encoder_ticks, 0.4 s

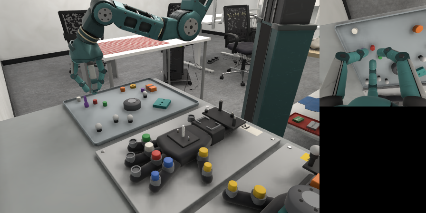R joints -32 24 87 -18 -75 -153, 513 229 62, 0 0 -100, -100 -7 0, 24, tips 0 -20 153, 17 10 152, -18 10 152. Torso joints 717. Base. Camera 211 845 332, 12 -88 -47, -99 -12 -3
1686,2317,3040,1840,1194,308,24,0,-20,153,17,10,152,-18,10,152,717,0,0,2048

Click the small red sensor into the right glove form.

1683,2308,2982,1832,1256,332,24,0,-20,153,17,10,152,-18,10,152,717,0,0,2048
